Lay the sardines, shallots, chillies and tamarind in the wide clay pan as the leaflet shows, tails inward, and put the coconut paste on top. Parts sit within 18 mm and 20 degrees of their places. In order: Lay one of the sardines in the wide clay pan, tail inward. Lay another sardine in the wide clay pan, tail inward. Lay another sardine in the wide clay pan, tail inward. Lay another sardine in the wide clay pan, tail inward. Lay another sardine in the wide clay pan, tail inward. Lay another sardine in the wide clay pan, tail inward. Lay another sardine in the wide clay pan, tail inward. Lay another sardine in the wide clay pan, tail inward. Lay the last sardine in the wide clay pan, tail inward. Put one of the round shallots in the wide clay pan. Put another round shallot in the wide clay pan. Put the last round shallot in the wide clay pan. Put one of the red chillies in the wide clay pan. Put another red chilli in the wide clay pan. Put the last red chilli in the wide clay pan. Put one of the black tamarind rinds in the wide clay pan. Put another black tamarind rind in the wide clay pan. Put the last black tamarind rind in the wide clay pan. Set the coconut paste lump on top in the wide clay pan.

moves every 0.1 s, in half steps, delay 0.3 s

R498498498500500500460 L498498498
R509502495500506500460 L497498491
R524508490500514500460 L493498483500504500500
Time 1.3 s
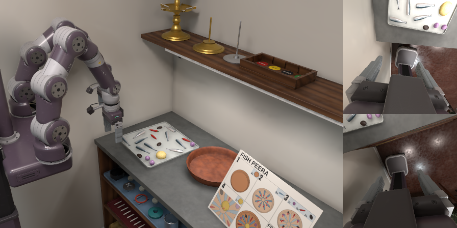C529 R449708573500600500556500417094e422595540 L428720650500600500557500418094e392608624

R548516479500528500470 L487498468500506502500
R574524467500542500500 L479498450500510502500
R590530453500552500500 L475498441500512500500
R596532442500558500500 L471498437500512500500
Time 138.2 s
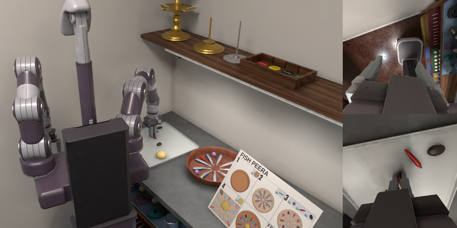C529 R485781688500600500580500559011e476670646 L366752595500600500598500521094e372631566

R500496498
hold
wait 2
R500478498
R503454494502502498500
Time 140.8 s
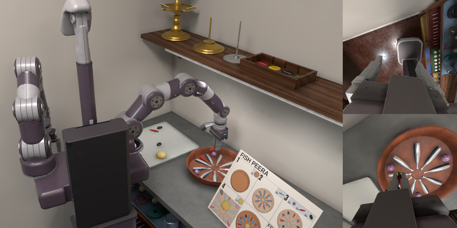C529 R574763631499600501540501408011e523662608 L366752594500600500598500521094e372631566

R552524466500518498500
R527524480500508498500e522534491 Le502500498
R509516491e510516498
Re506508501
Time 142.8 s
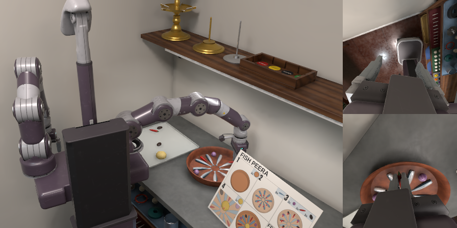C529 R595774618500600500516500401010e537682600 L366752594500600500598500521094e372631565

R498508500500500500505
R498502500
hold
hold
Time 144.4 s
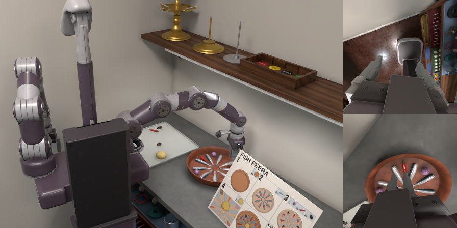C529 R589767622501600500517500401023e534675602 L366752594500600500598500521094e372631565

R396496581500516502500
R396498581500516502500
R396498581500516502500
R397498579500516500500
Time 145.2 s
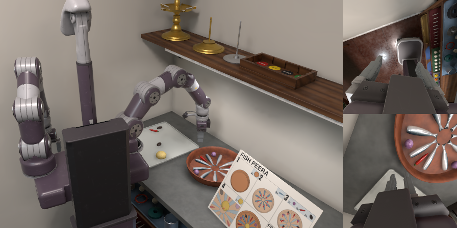C529 R548763655501600500496500400023e512657620 L366752595500600500598500521094e372631565

R396500581500516502500
R396500581502516502500
R397498579502516500500
R397498579502514500500
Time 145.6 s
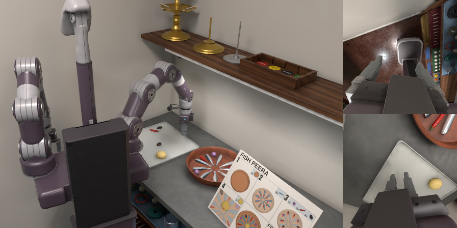C529 R527763672501600500483500401023e501656630 L366752595500600500598500521094e372631565

R399502577502512500500
R403510576502510502500
R417518566502508502500
R436524549500506500500
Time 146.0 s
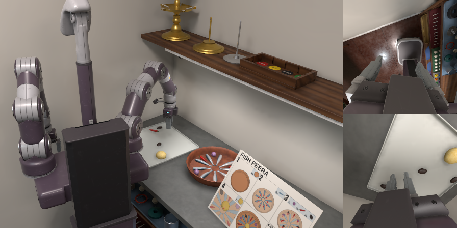C529 R506763688501600500473500404023e488659639 L366752595500600500598500521094e372631565

R459526530502504500500
R477526515
R491516505
hold
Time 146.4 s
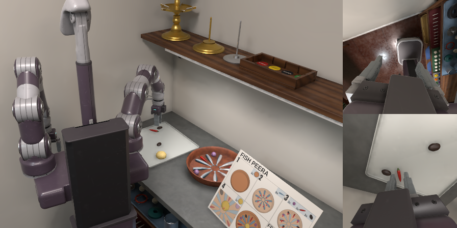C529 R491767701501600499468500405023e479666647 L366752595500600500598500521094e372631565

hold
hold
hold
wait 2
R501496496
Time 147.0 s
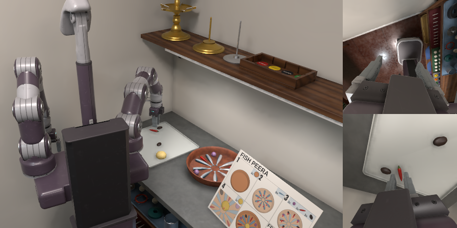C529 R489771702500600501468501405023e478670648 L366752595500600500598500521094e372631565

hold
R501498496
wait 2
R498510500498502500497
R496522499
R496532499500502500500
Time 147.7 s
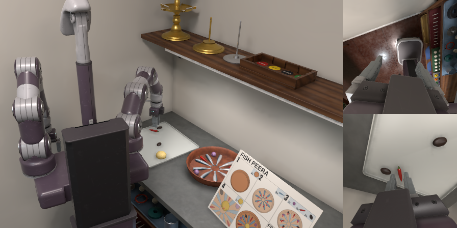C529 R489771702500600501468501405023e478670648 L366752595500600500598500521094e372631565

R498534500
R498530500
R498524498
R498514498
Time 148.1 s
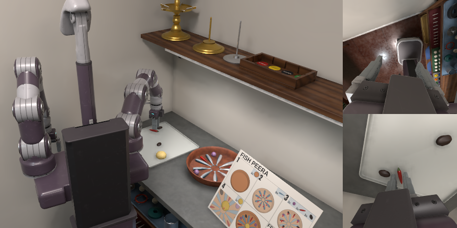C529 R489776702500600500467500406020e478673650 L366752595500600500598500521094e372631565

R500508498
R500502498
hold
hold
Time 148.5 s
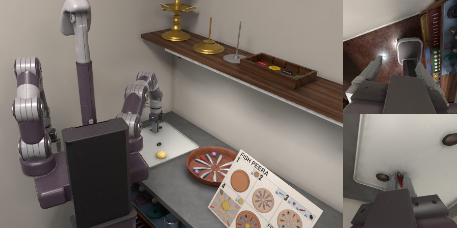C529 R489781702500600500467500406020e478678651 L366752595500600500598500521094e372631565

R498496498500500500497
hold
hold
R500498498500500500497
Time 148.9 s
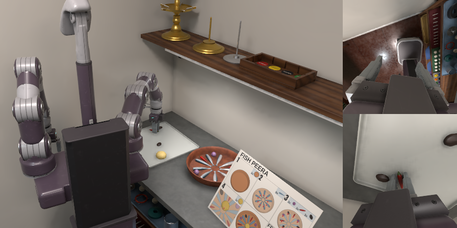C529 R489781702500600500467500406020e478678651 L366752595500600500598500521094e372631565

hold
R498498498500500500497
hold
R498498498500500500497
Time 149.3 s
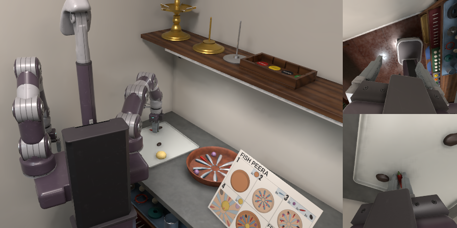C529 R489781702500600500467500406014e478678651 L366752595500600500598500521094e372631565

hold
hold
hold
hold
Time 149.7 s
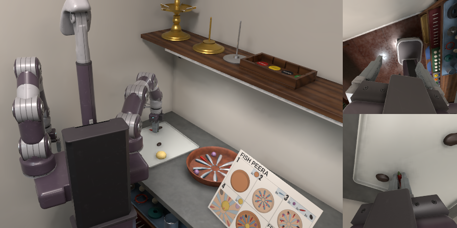C529 R489781702500600499466499406011e478678651 L366752595500600500598500521094e372631565

R501476496502500500500
R503454492502502500500
R515426472502508500500
R529416446500516500500
R550430417500528500500
R561458394498536500500
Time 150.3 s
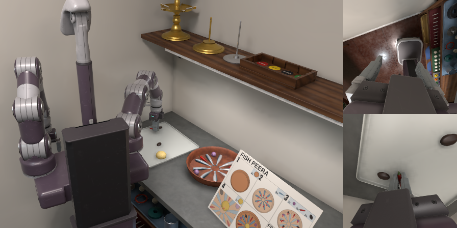C529 R489777702500600500466500406011e478674650 L366752595500600500598500521094e372631565

R569482383498544500500
R572494380498548500500
R570498379498552500500e549462447 Le500500498
R570498379498556500500
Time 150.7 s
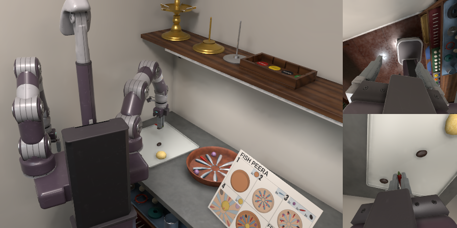C529 R498764687500600501450501413011e483658639 L366752594500600500598500521094e372631565

R570498379498558500500
R572500378498560500500
R572498378498562500500
R570498379498562500500
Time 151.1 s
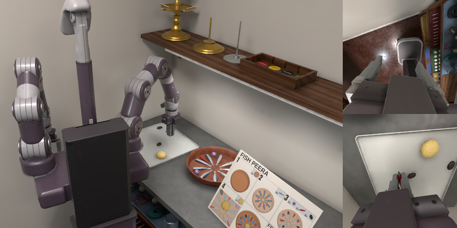C529 R513763663500600501422500437011e493649628 L366752595500600500598500521094e372631565

R570498379498560498500
R570500379498556498500
R572500380498554500500
R569500381496552499500
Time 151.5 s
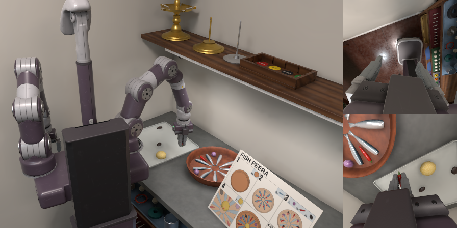C529 R527764639499600501403499475011e503646614 L366752595500600500598500521094e372631565

R571502382496548499500
R569504385498542498500
R561512398498532498500
R548518416498524500500
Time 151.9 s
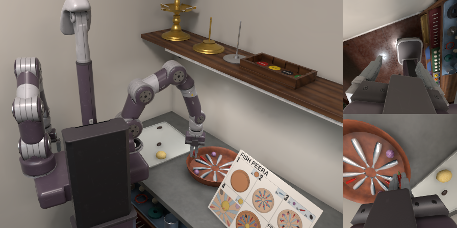C529 R542764614499600502401499514011e512645600 L366752594500600500598500521094e372631565

R531524446498514500500
R517524470498508498500
R506514487
R501504494
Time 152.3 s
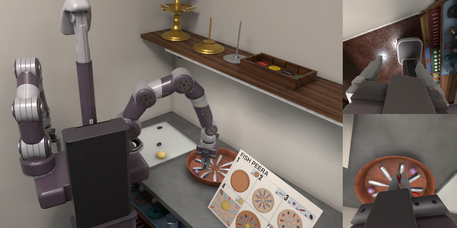C529 R554766594499600502407499537011e520649587 L366752594500600500598500521094e372631565

hold
hold
hold
hold
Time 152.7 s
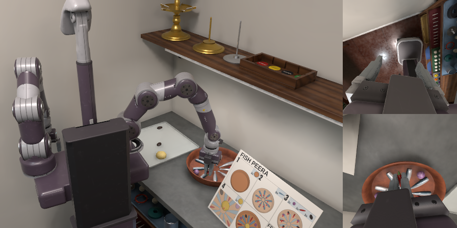C529 R557770590500600501408500540011e522652585 L366752594500600500598500521094e372631565

hold
R498498502
hold
R498498502
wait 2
R500510500498498500500
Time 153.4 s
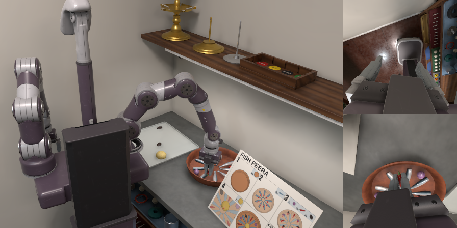C529 R557770590500600501408500540011e522652585 L366752594500600500598500521094e372631565

R502524500
R502532502498498500500
R500534502500498500500
R498530500
R498524500
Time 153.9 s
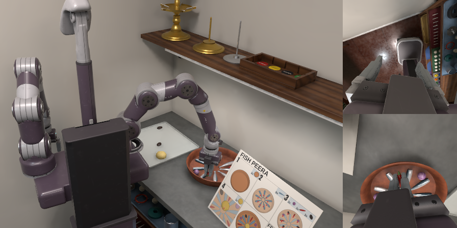C529 R557772590500600500408500539011e523654586 L366752594500600500598500521094e372631565

R498516500
R498508500500500500505
hold
hold
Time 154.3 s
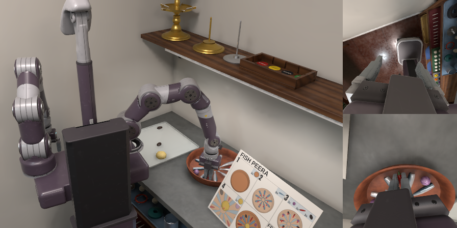C529 R557779590500600500408500539011e526659586 L366752594500600500598500521094e372631565

hold
hold
hold
R498478500
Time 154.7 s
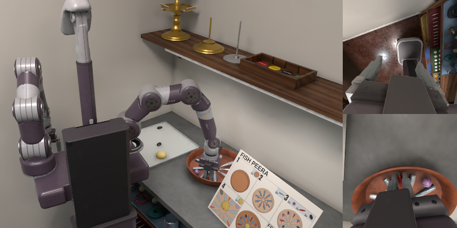C529 R557780590500600500408500538016e527660586 L366752594500600500598500521094e372631565

R493456503500498498500
R471432516500492498500
R445424530500486500521
R414438547500478500500
R394464558500472500500
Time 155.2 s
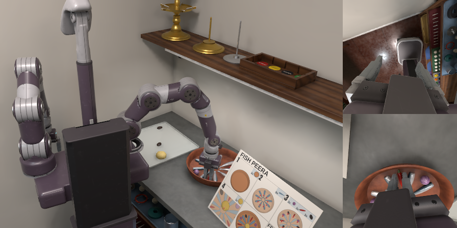C529 R557776591500600500408500538016e525657586 L366752594500600500598500521094e372631565

R383484565500466502500
R380494566500460502500
R378498566500458502500
R379500564502456502500
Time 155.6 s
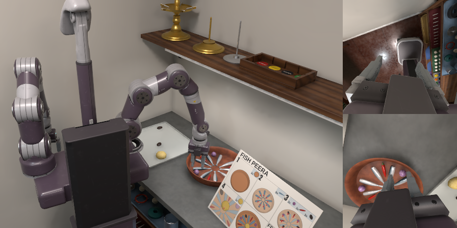C529 R542764599502600500403502525037e512644591 L366752594500600500598500521094e372631565

R379500564502456502500
R379500564502456502500
R378500566500458502500
R379500564500460502500
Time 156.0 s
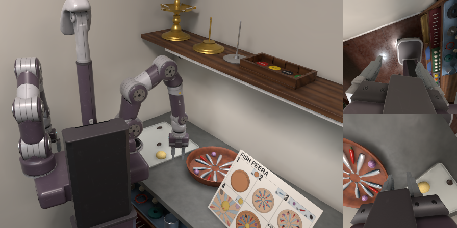C529 R517764613501600499400501496037e499640602 L366752594500600500598500521094e372631565

R381504564502462502500
R383508563502466502500
R399518553502474502500
R419526542501482504500
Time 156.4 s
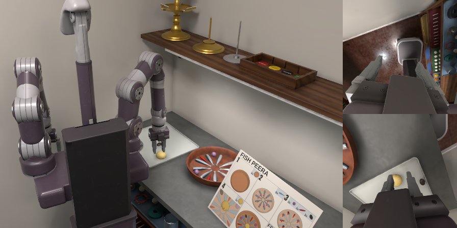C529 R493764627502600499406501467037e483639613 L366752595500600500598500521094e372631565

R447532526501490504500
R472528514
R489516504502498502500
hold
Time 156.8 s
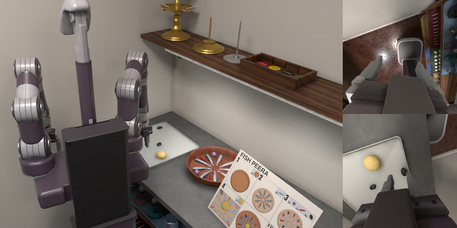C529 R473767638501600500414501449037e469642622 L366752595500600500598500521094e372631565

R498500498
hold
hold
hold
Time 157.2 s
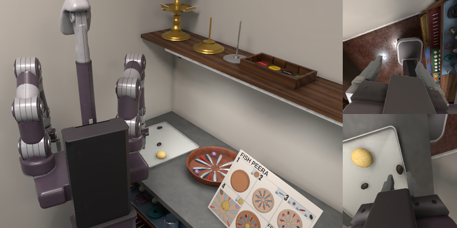C529 R469771640500600500415500447037e468645626 L366752595500600500598500521094e372631565

R502508498500500500472
R505516497
R505524497500498500500
R503526496e502526510
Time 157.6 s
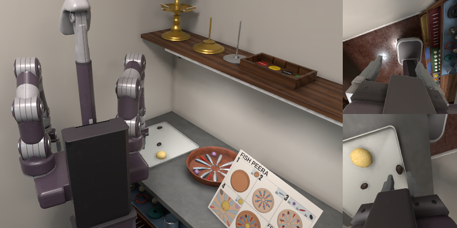C529 R469771640500600500415500447037e468646626 L366752595500600500598500521094e372631565

R501524496e499524504 Le500500502
R500518498e499520504
R500510498e501512506
R500508498e499508504
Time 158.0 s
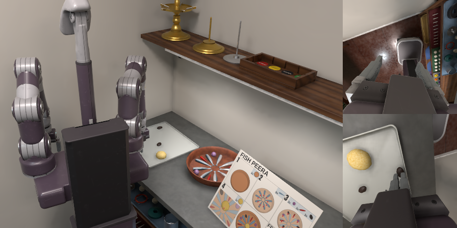C529 R470776640500600500416500446007e468650628 L366752595500600500598500521094e372632565

Re498504498 Le499498504
hold
hold
hold
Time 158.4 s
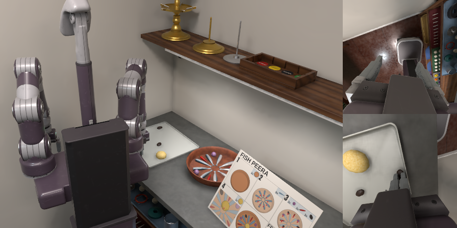C529 R470779640500600500416500446007e469653629 L366752595500600500598500521094e372632565

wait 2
R499500496
hold
R501500496
hold
